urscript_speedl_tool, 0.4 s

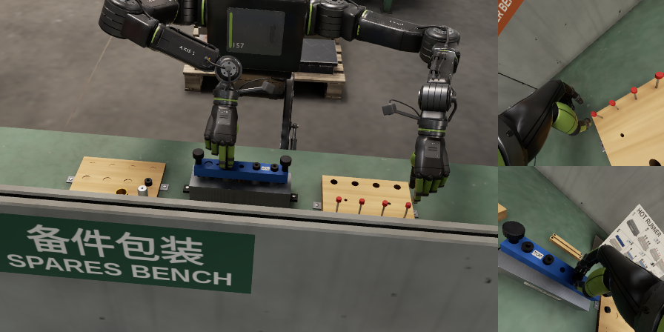R -17 948 1047, -2 100 -4, -8 -4 -100, 12, tips 14 33 124, 24 60 126, 6 61 125, -10 43 56, -21 41 52. L 428 924 929, 0 100 -1, 8 1 100, 20, tips 15 -22 125, 15 -72 125, 6 -43 75, -10 -40 66, -22 -39 60. Base. Camera 1869, 3 68 73, 100 -4 0

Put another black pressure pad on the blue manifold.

speedl(in_tool([-0.001, -0.001, 0.009, 0.00, 0.00, 0.00]), a=5) # right
rq_move(254) # right
set_thumb([0.000, 0.000, 0.000]) # right
set_index([0.000, 0.000, 0.000]) # right
set_middle([0.000, 0.000, 0.000]) # right
set_ring([0.000, 0.000, 0.000]) # right
set_little([0.000, 0.000, 0.000]) # right
speedl(in_tool([0.000, 0.000, 0.000, 0.00, 0.00, 0.00]), a=5) # left
rq_move(201) # left
set_thumb([0.000, 0.000, 0.000]) # left
set_index([0.000, 0.000, 0.000]) # left
set_middle([0.000, 0.000, 0.000]) # left
set_ring([0.000, 0.000, 0.000]) # left
set_little([0.000, 0.000, 0.000]) # left
set_base([0.000, 0.000, 0.000])
